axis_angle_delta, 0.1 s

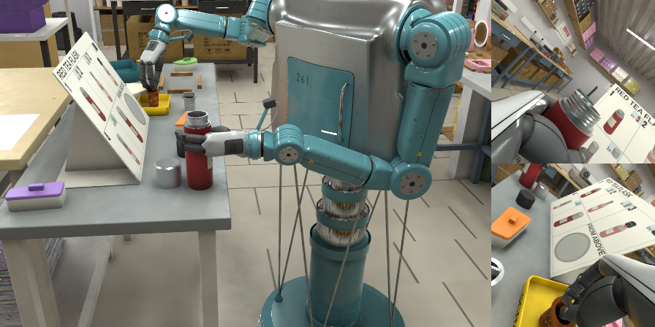R 228 -586 77, 6 2 -100, 91 40 6, 0, tips 15 40 124, 22 52 125, 3 52 125. L 424 -121 119, 17 -98 -1, -98 -17 0, 19, tips 15 -32 123, 20 -72 123, 4 -59 123. Base. Camera 1007 736 537, -59 -68 -43, -75 66 0

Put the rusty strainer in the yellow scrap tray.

right position: 0.0 0.0 -0.5; rotation: -0.99 -0.08 0.10 0.1; thumb: 0.2 3.0 -1.4; index: -0.3 -1.9 -0.9; middle: 0.1 -1.0 -0.5
left position: 0.0 0.0 -0.1; rotation: -0.11 0.99 -0.08 0.1; gripper: 0.4; thumb: 0.0 -2.2 -0.7; index: 0.0 0.7 -0.1; middle: 0.1 0.9 -0.3
